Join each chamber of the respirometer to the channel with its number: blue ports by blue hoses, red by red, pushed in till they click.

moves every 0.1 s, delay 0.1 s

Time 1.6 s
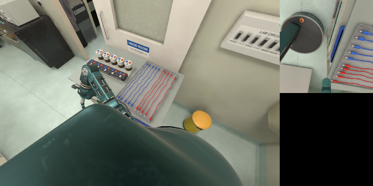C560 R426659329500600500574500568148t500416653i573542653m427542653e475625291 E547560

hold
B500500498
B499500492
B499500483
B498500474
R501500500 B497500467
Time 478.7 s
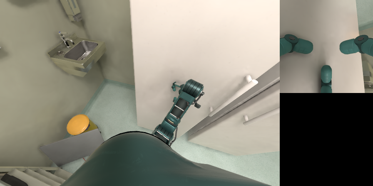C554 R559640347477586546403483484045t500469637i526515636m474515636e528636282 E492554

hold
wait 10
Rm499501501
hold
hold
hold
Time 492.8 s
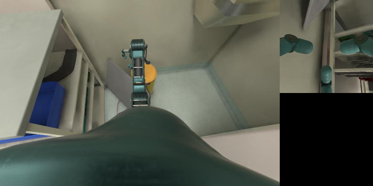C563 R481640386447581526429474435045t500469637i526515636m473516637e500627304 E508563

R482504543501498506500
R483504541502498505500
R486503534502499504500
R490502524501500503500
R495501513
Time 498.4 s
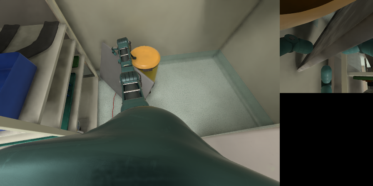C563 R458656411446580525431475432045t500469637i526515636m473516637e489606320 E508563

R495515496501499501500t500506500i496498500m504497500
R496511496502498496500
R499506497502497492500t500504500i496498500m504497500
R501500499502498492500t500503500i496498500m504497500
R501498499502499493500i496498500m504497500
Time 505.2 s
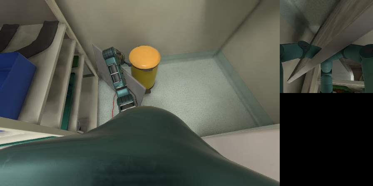C563 R454651381463590525431492428001t500486634i506503636m495503636e483628299 E508563

R494497493503500497500m528484464
R494496494503500497500
R494495494
R496494495502500498500
R498494496
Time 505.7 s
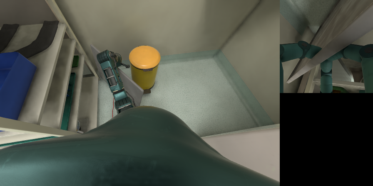C563 R451650377468590529430498428001t500486634i506503636m495503637e481630295 E508563

R499494497502500499500i472484465m528484462
R500493498m528484465
R500493497t500519484
R500493497
R500494497m528484464
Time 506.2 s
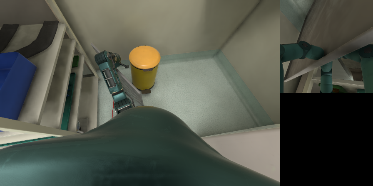C563 R451648376469590531430500428000t500487634i506503637m495503637e480630294 E508563

R501491498
R502491497t500519483
R502492498
R501494498
R501494498
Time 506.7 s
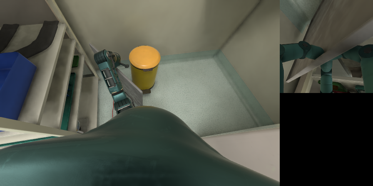C563 R451646375469590531430500428000t500487634i505503637m495503637e480630294 E508563

R502494497
R503492496
R505490495
R507489495
R508489494
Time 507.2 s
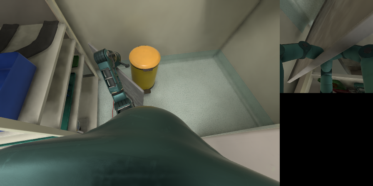C563 R452643373469590531431500428000t500487635i505503637m495503637e481630294 E508563

R508488494
R508487494
R508488494
R508488494
R507488495
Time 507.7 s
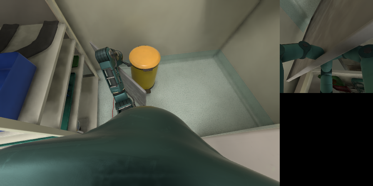C563 R456638370469590531430500428000t500487634i505503637m495503637e482630295 E508563

R507489495
R505492497
hold
hold
hold
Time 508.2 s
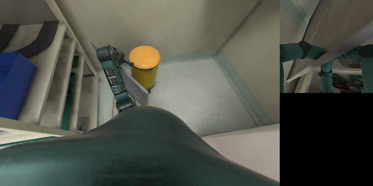C563 R459634368469590531430500428000t500487634i505503637m495503637e482630295 E508563

hold
hold
R500496500
hold
hold
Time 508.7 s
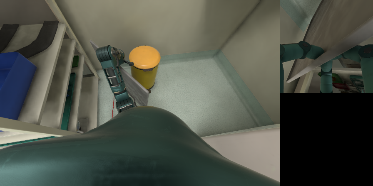C563 R459634368469590531430500428000t500487634i505503637m495503637e482630296 E508563

hold
hold
R501495499
R501491500e499493500
R500487500e499489500
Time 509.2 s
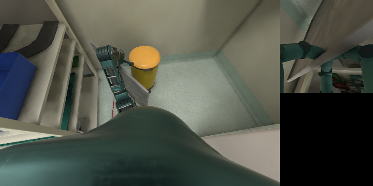C563 R459634368469590530431500428000t500487634i505503637m495503637e482630296 E508563

R500485500e499486499
R500483499e499484499
R501478499e499480500
R501475499e499478501
R500473500e499477502
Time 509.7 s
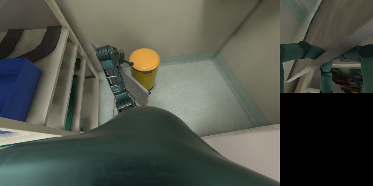C563 R459634368469590530430500428000t500487634i505503637m495503637e482630296 E508563

R500472500e498476503
R500474499e498477502
R501475499e499478501
R501477499e499479500
R500477500e499479500
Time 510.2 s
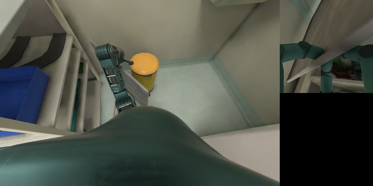C563 R459632368469590531431500428000t500487634i505503637m495503637e482629297 E508563

R500477500e499479500
R500476500e499478501
R501478499e499479500
R501477499e499479500
R501477499e499479500
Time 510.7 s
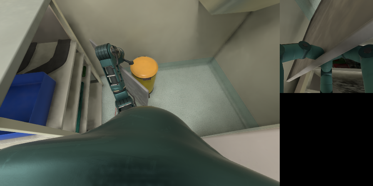C563 R459632368469590531430500428000t500487634i505503637m495503637e482629297 E508563

R500478500e499479500
R500477500e499479500
R500477499e499479500
R501477499e499479500
R501478499e499479500
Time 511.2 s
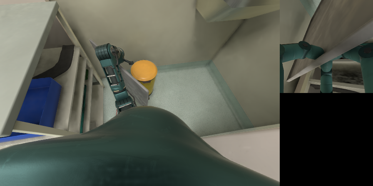C563 R459632368469590531430500428000t500487634i505503637m495503637e482629297 E508563

R500476499e499479501
R500478499e499480500
R500478500e499480500
R501477500e499479501
R501476500e499479501
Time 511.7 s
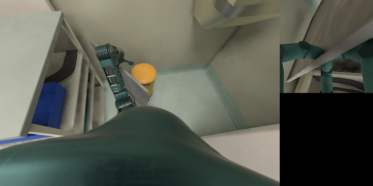C563 R459632368469590531430500428000t500487634i505503637m495503637e482629297 E508563

R501477499e499479500
R500478499e500480499
R500477499e499479500
R500478499e499479500
R501477499e499479500
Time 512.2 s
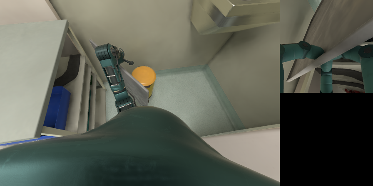C563 R459632368469590531430500428000t500487634i505503637m495503637e482628297 E508563

R501477499e499479500
R501476500e499479501
R500478500e499480500
R500478499e499479500
R500477499e499479500
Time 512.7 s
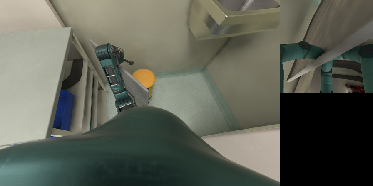C563 R459632369469590531430500428000t500487634i505503637m495503637e482629297 E508563

R501477499e499479500
R501477499e499479500
R501476499e499479500
R500477499e499479500
R500477499e499479500
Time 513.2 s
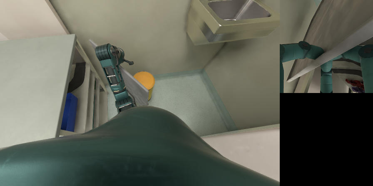C563 R459632368469590531430500428000t500487634i505503637m495503637e482629297 E508563

R501478499e500479500
R501480500e500480498
R501484500e501483497
R500488499e500488498
R500491499e499493499
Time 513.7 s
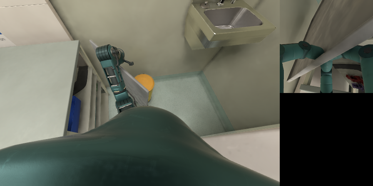C563 R459634368469590531430500428000t500487634i505503637m495503637e482629296 E508563

R500493499501500499500
hold
hold
hold
hold
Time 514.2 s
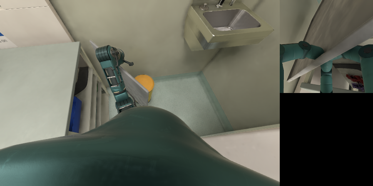C563 R459634368469590531430501428000t500487634i505503637m495503637e482630295 E508563

R501496499
R501494499e500495501
R501489499e500490501
R500483499e500485501
R500478499e499480502
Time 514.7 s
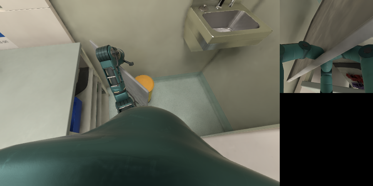C563 R459634368469590531430501428000t500487634i505503637m495503637e482631295 E508563

R500473499e499477503
R501472499e499476503
R501473499e499477503
R501477499e500479501
R500478499e500479500
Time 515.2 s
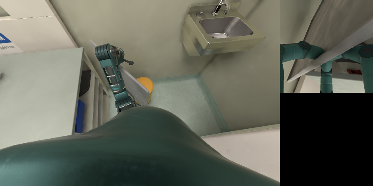C563 R459632368469590531430501428000t500487634i505503637m495503637e482630296 E508563

R500478499e500478500
R500477499e500478501
R501476499e500478501
R501476499e500478501
R501476499e500478501
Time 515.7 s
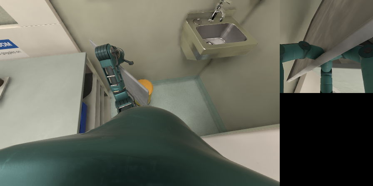C563 R459632368469590531430501428000t500487634i505503637m495503637e482629296 E508563

R500477499e500479501
R500478499e500479501
R500478499e500479501
R501477499e500479501
R501477499e500479501
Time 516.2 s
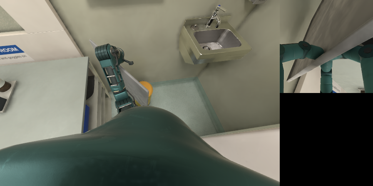C563 R459633368469590531430501428000t500487634i505503637m495503637e482630296 E508563

R501478499e500479500
R501482499e501481498
R500487499e501486498
Re501494498
hold
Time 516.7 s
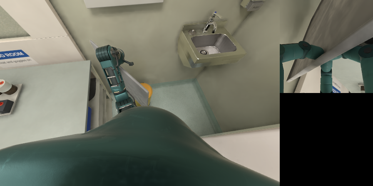C563 R459634368469590531430501428000t500487634i505503637m495503637e482630296 E508563

hold
hold
R501496499
hold
B492500500
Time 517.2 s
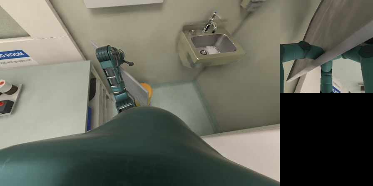C563 R459634368469590531430501428000t500487634i505503637m495503637e482630295 E508563

B478500500
B466500500
B464500500
B473500500
B488500498
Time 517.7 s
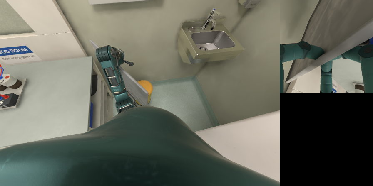C563 R459634369469590531430501428000t500487634i505503637m495503637e483630299 E508563

B497500491
B496500479
R502499503 B492500465
R502494495501501500500t500519482 B488501453
B484501443
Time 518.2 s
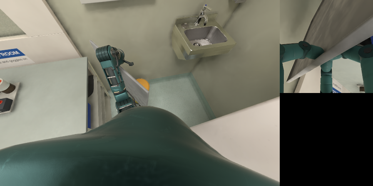C563 R459635368469590530430500428000t500487635i505503637m495503637e481630294 E509563

R502496496t500521482i471483463m529483462 B481501436
R501499500t500522482m530483462 B480501430
B479501426
B479501424
Rt500522480 B479502425
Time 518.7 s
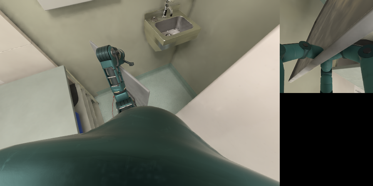C563 R460635368469590531430500429000t500487636i505503638m495503638e483630295 E508563

B480501428
R500497499501500500500i470483461 B482501435
Rm530483460 B484501443
B486501452
B489501464
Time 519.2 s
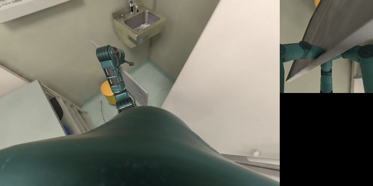C563 R459634369469590531430501429000t500487636i505503638m495503638e481630296 E508563

R500497499 B494500476
B497500489
R498498500
hold
hold
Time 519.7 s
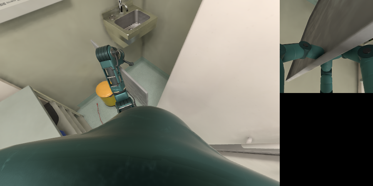C563 R459634368469590531430501429000t500487636i505503638m495503638e482630295 E508563

hold
hold
R502498499
hold
hold
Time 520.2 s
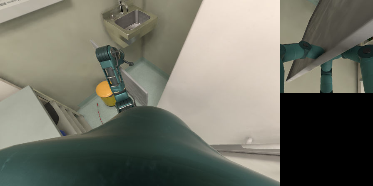C563 R459634368469590531430501429000t500487636i505503638m495503638e482630295 E508563

R500497499
hold
R497493498501499500500
R493488498501497500500
R488481498500496500500
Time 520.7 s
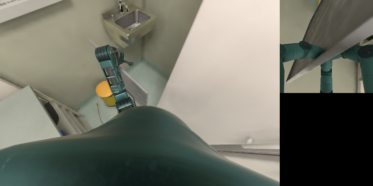C563 R458633368469590531431501428000t500487636i505503638m495503638e482630296 E508563

R484477498500495500500
R481474497500494500500
R479471497500493500500
R478469497501493500500
R478469497501493500500
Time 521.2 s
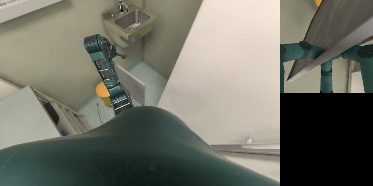C563 R447619367465590527440500420000t500487636i505503638m495503638e474621303 E508563

R478470497500492500500
R478469497500492500500
R479469497500493500500
R478469497501493500500
R478469497501493500500
